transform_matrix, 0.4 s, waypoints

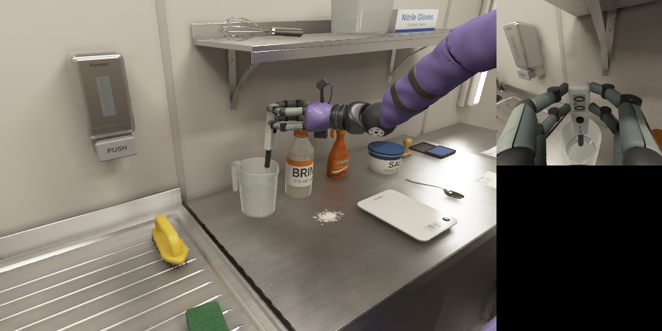R 151 -629 304, 47 -88 -7, -88 -47 0, 28, tips 18 -22 146, 18 22 146, -18 22 146, -18 -22 146. Camera 634 21 527, -47 -78 -41, -85 53 -2
matrix: 0.034 -0.884 0.465 0.151 -0.065 -0.467 -0.882 -0.629 0.997 -0.001 -0.073 0.304; gripper: 0.028; thumb: 0.018 -0.022 0.146; index: 0.018 0.022 0.146; middle: -0.018 0.022 0.146; ring: -0.018 -0.022 0.146

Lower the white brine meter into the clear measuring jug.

matrix: 0.228 -0.884 0.407 0.181 -0.435 -0.467 -0.770 -0.686 0.871 -0.001 -0.491 0.217; gripper: 0.013; thumb: 0.018 0.000 0.137; index: 0.018 -0.010 0.132; middle: -0.018 -0.009 0.132; ring: -0.018 0.008 0.132
